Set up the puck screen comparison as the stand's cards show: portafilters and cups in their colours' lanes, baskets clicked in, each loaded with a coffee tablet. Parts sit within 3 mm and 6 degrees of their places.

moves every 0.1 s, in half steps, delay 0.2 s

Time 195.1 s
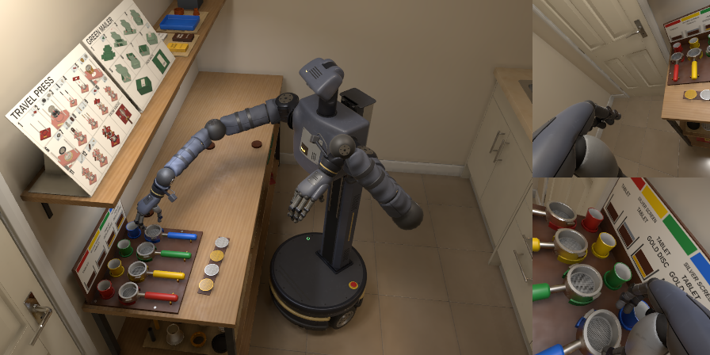C542 R377837559500600500416500445053t515513625i524580625m507581626r490540566l479539560e442775638 L529740484500600500583500556096t515512623i521394624m504394625r487393622l472396602e606746480

hold
R501500504t500496500i500504500m500504500
R503500518t500492500i500508500m500508500
R504500537500504500500t500492500
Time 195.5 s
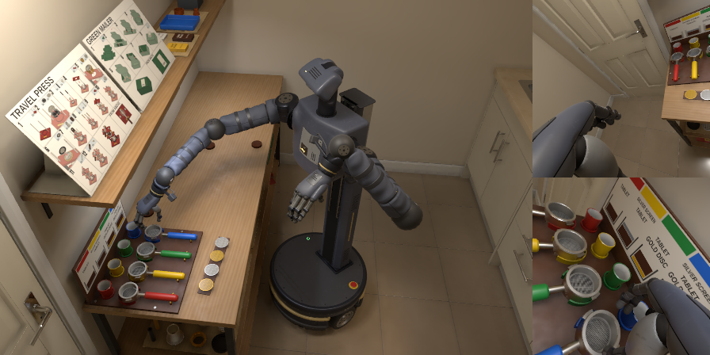C542 R377837559500600500416500445054t515513625i524581625m507582626r490540566l479539560e442775638 L529740484500600500583500556096t515512623i521394624m504394625r487393622l472396602e606745480

R505500564500508500500
R510500586499512498500
R510500599499514498500
R511500603500514500500e505490597
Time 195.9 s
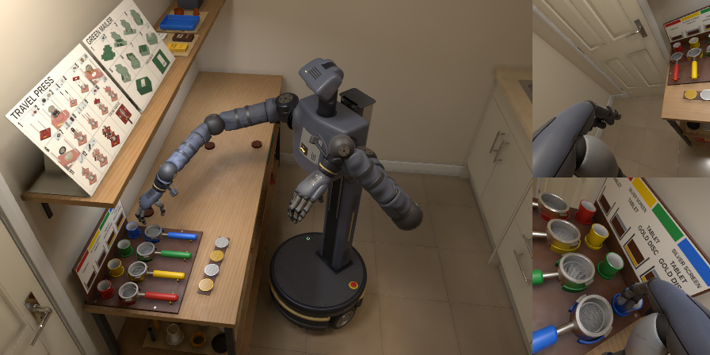C542 R378837572500600500413500450069t515505625i524588625m507589626r490540566l479539560e441775653 L529740484500600500583500556096t515512623i521394624m504394625r487393622l472396602e606746480

R510500605500514500500e511488596
R511500607500516500500e516488592
R511502607501516497500e520486585
R512502605501516497500
